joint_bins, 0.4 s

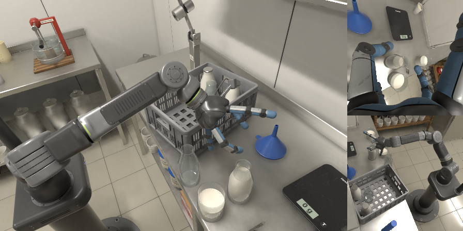R joints -110 -53 -90 76 84 -71 -29, 630 -350 246, 51 -57 -64, -75 -66 0, 73, tips 0 -45 147, 114 0 129, 0 45 147, -114 0 129. Camera 321 -669 716, 26 70 -66, 90 -43 -10

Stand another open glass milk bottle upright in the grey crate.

143 123 128 136 125 137 127 125 128 128 128 128 128 128 128 128 128 128 128 128
